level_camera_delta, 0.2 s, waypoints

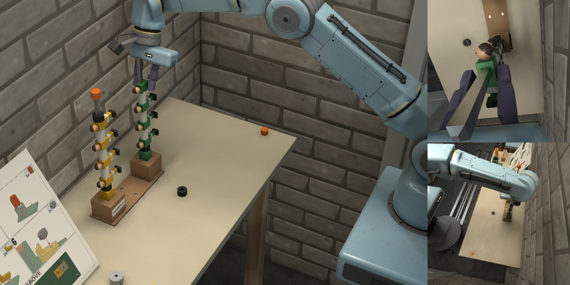R -160 881 1332, -17 93 -32, -89 -1 46, 27. Camera 1150, 1 62 78, 100 -1 0

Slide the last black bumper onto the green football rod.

R503488508500500500500
